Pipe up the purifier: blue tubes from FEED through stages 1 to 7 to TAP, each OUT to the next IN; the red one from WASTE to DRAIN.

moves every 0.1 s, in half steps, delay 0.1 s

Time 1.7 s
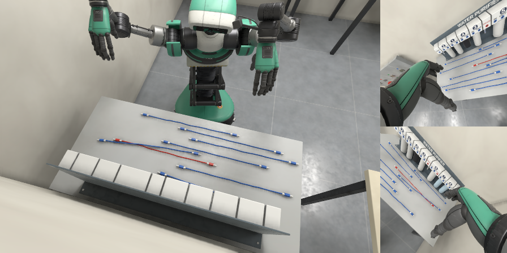C562 R421643412500600501501501400096t515488623i521606624m504606625r487607622l472604602e408666476 L557651377500600500499500600096t515512623i521394624m504394625r487393622l472396602e603655450

hold
R500494502 L500494502
R500484504e500486504 L500482504e497498490
R501470506498500500500e499472508 L501468506498500500500e495492489
R501458508e499460508 L499456508e493478491
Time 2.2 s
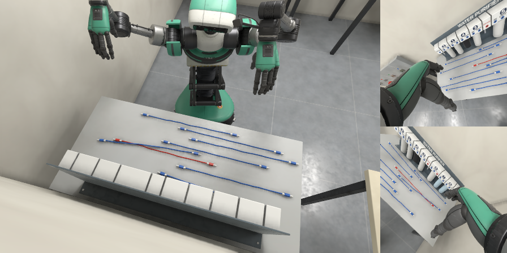C562 R421639413500600500501500400096t515488623i521606624m504606625r487607622l472604602e408663476 L557647377500600499499501600096t515512623i521394624m504394625r487393622l472396602e602654449

R499452508e502456502 L499452508e487470494
R501442504e508448499 L499442504e479462497
R500446500e508448499 L500446500e480460501
R500452500500500500500e504454501 L500454498e484460502
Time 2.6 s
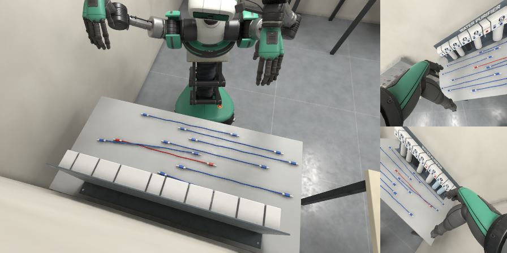C562 R420627414500600500501500400096t515488623i521606624m504606625r487607622l472604602e410653477 L557635379500600499499501600096t515512623i521394624m504394625r487393622l472396602e599647448

R500456500e501458504 L500458500e491462505
R500456500e501456504 L500456500e491460505
R500454500e504454501 L500452500e487458506
R500456500e502456504 L500456500e489458506
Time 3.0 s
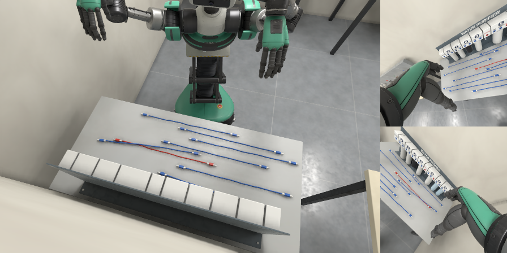C562 R420619414500600500501500400096t515488623i521606624m504606625r487607622l472604602e410643477 L557627378500600499499501600096t515512623i521394624m504394625r487393622l472396602e596638449

R500454498e504454501 L500454498e487458506
R502454498e504454501 L500454498e487458508
R502452498e506452501 L500454498e485456506
R500456498e504456503 L500458498e489460506
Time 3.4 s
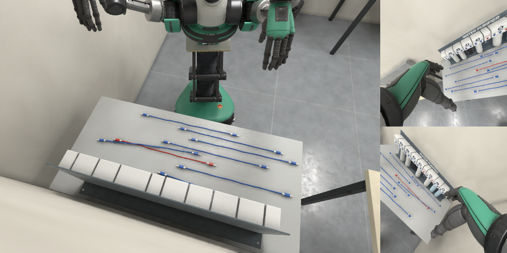C562 R420609414500600500501500400096t515488623i521606624m504606625r487607622l472604602e411634477 L557617378500600499499501600096t515512623i521394624m504394625r487393622l472396602e593630451

R500458498e504456501 L500458498e487460506
R500460498e504458501 L500460498e487460506
R499462496e504460501 L500462498e486464504
R501460496e506458499 L502460498e484464504
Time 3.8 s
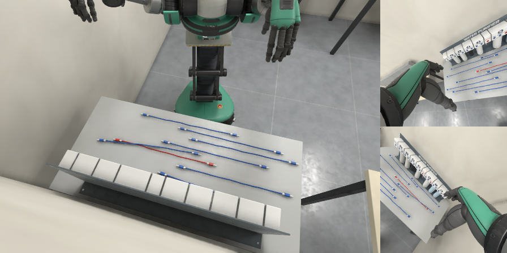C562 R420601413500600500501500400096t515488623i521606624m504606625r487607622l472604602e412625478 L557609378500600499499501600096t515512623i521394624m504394625r487393622l472396602e590622452

R501462496502500500500e506460499 L499464496e484466502
R500470498e498466502 L499472496e490472499
R500482498e495478505 L500484498502500500500e495486495
R500496498 L500494498e494498497
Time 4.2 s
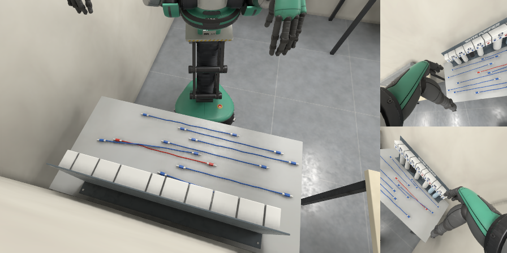C562 R421595413500600501501501400096t515488623i521606624m504606625r487607622l472604602e412618478 L557604377500600499499501600096t515512623i521394624m504394625r487393622l472396602e588616452

L500502498
R500500498
hold
hold
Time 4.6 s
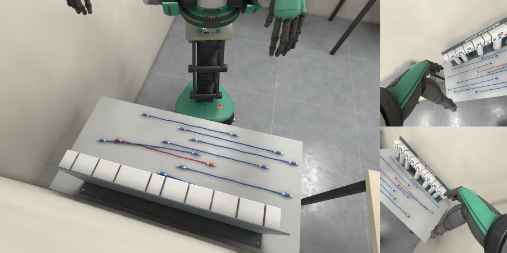C562 R420596412500600501501501400096t515488623i521606624m504606625r487607622l472604602e412618478 L557604376500600500499500600096t515512623i521394624m504394625r487393622l472396602e587616451

E501504
E508524
E518553
E527580
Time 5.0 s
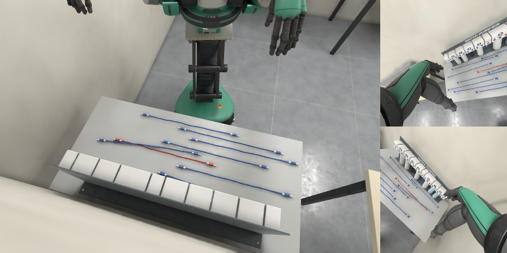C562 R420596412500600501501501400096t515488623i521606624m504606625r487607622l472604602e412618478 L557604377500600500499500600096t515512623i521394624m504394625r487393622l472396602e587616451

E530590
E525575
hold
hold
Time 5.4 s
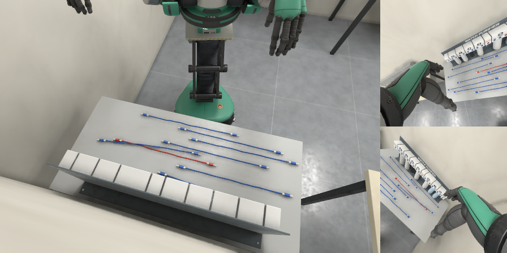C562 R420596412500600501501501400096t515488623i521606624m504606625r487607622l472604602e412618478 L557604377500600500499500600096t515512623i521394624m504394625r487393622l472396602e587616451

hold
hold
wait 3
B501501500
B504503498
